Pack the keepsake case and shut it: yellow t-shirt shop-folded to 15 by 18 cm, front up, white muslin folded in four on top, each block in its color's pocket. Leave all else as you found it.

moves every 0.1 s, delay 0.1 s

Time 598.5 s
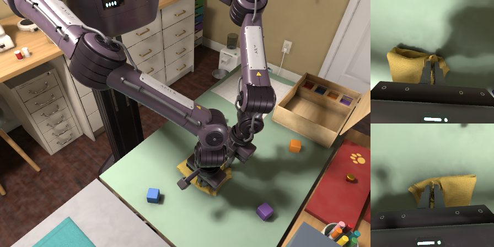C546 R512681359497598521428483567007e453571364 L531681377479598502572517433006e543574440

hold
L499499501
hold
hold
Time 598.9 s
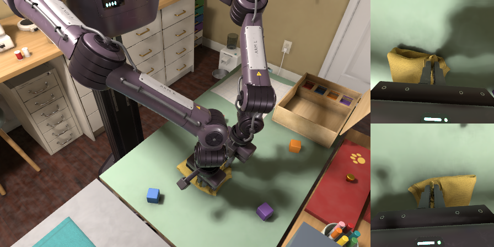C546 R512681359497598521428483567013e453570363 L531681377478598502572517433006e543574440

hold
R498499501500500500508 L498499501500500500508
hold
R499499501 L499499501
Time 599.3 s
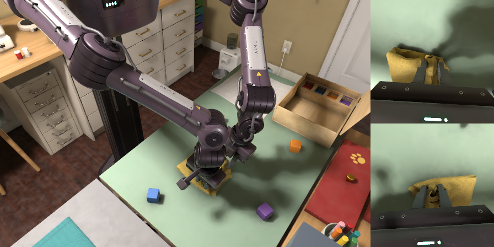C546 R512681359497598521428483567026e453570363 L531681377478598502572517433026e543574440

R500498500 L500498500
R501496499 L502496499
R502494498 L503495497
R502493497 L503494497
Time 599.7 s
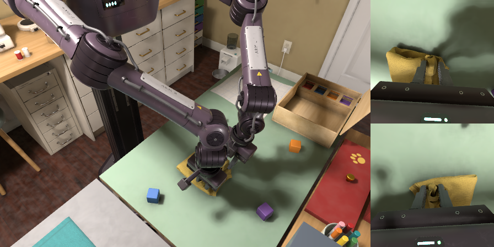C546 R512681359497598521428483567026e454570364 L532680377478598502572517433026e543574440

R501493498 L502493498
R500492499 L501491499
R498489500 L499488501
R497486501 L498486502
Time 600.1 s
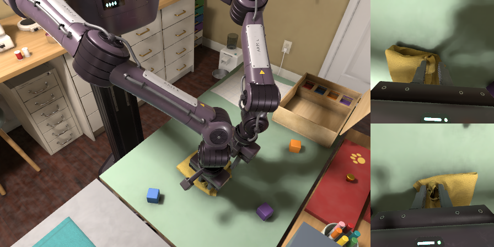C546 R514678357497598521428483567026e455569365 L534678375478598502572517433026e543573439

R496484503 L498484502
R495483503 L497484503
R495486504 L496486504e504491501
R495489504500500500510 L495490504500500500510
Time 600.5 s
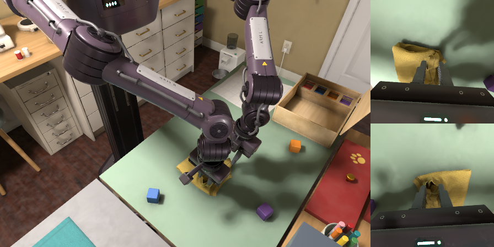C546 R513672358497598521428483567026e452565360 L533671376478598502572517433026e546570441

R493494506 L493495506
R491498507499500499518 L491498508499500499518
R488500510499500498500 L488499511498500498500
R486500513498500498500 L484499513498500498500
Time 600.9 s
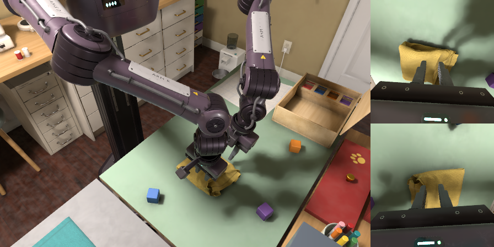C546 R511669360497598521428484567026e448562356 L531669378479598501572516433026e549568444

R484500516498500497500 L482500515497500498500
R483499517498500496500e482497487 L480500517497500497500
R482499518498500496500e484496489 L480500518497500497500
R482500518498500496500 L479500518496500497500
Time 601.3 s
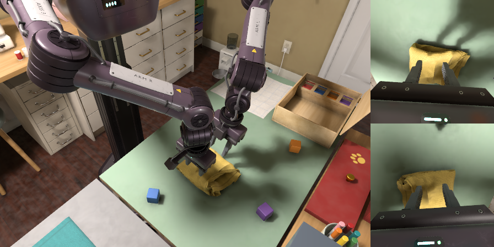C546 R505669366502598517427489568044e440561350 L524669384483598497573511432044e553569451

R483500517498500496500 L480500517496499497500
R484500517497500496500 L481500516497500498500
R486500515498500497500 L483500514497500498500
R488500512499500497500 L486500512497500498500
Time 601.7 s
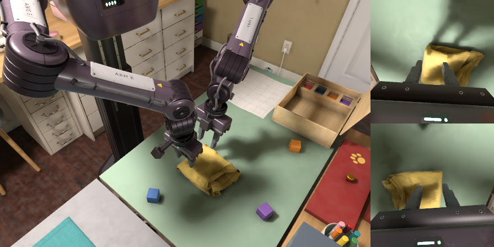C546 R498669374508599513427496568044e432561346 L515669392487599492573504432044e555570457

R491500509499500498500 L490500509498500498500
R494500506499500499500 L493499506
R497499503 L496499503
hold
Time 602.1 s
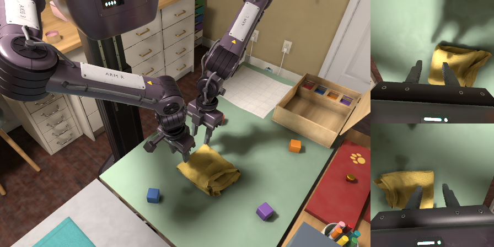C546 R494670378511599512427500568044e429561345 L511669396490599489574500432044e556571460

hold
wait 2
R500499501
R501499500
hold
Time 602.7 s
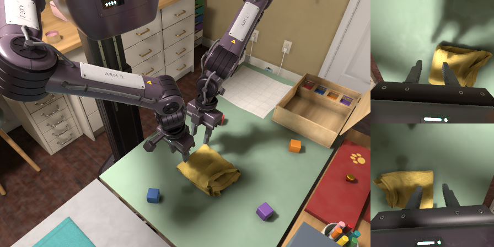C546 R494670378511599512427500568044e428561345 L510669396489599489574500432044e556571460

hold
hold
R499503501500500500494 L500502500499500500508
R499506501 L501506499499500500512
R500509500 L503509498
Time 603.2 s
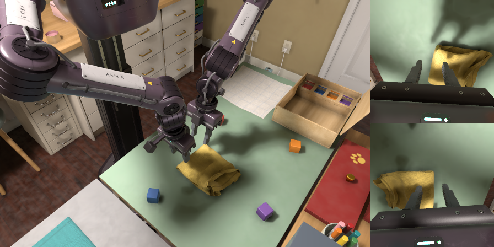C546 R494671378510599512427500568044e429562345 L511670395489599488574500432044e556571460

R501511500500500499500 L504511496
R500513500 L504513496e497503493
R500514500 L504514496
R500514500e505507504 L504513495
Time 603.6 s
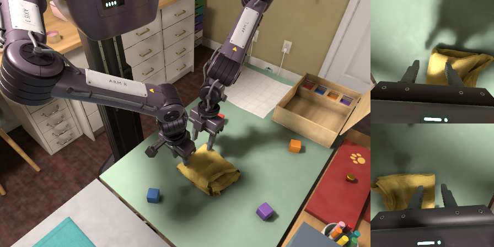C546 R495676377511599512427500568038e430565346 L513676394489599488574500432056e555573459

R500514500e505506504 L504513496499500501500
R500513501501500499500e504507504 L504513497
R500511500 L504511497
R500507500 L502507497
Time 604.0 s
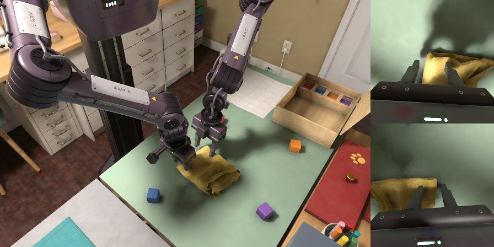C546 R495682377512598513427500568038e431568347 L515682392488599487574500432056e553575458

R499505501 L501504499
L502502499
L502501498500500500494
L502500498
